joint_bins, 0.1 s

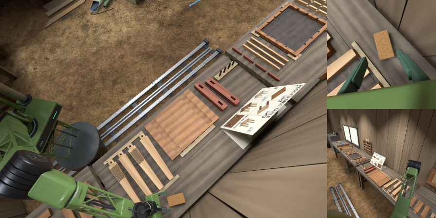R joints 16 56 83 -127 -27 93, 1074 -194 87, 47 24 -85, 44 -90 -2, 76. Torso joints 643. Base. Camera 1159 -49 1157, -20 33 -92, 96 23 -13

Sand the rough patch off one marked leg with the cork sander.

128 130 126 127 128 126 186 128 128 128 128
